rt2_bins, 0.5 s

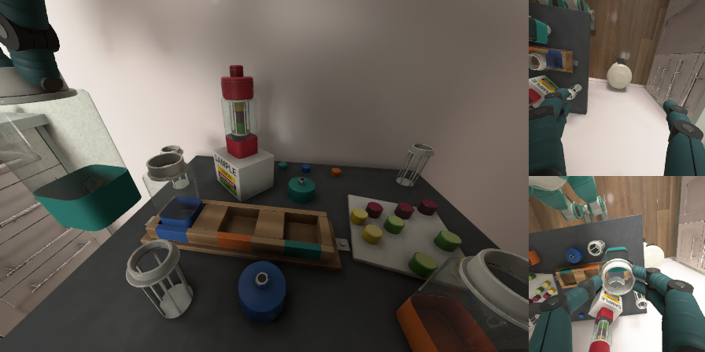R 322 183 255, 1 0 -100, 19 98 0, 39, tips 0 -28 145, 12 28 146, -12 28 146. L 439 421 317, 1 0 -100, -1 100 0, 126, tips 0 75 145, 12 -74 147, -12 -74 147. Base. Head 4 33. Camera 197 6 255, 84 5 -55, 6 -100 0

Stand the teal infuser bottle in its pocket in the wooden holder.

0 153 45 115 129 129 135 207 128 128 128 128 128 128 128 128 128 128 128 128 128 128 128 0 128 128 128 128 128 128 128 128 128 128 128 128 128 128
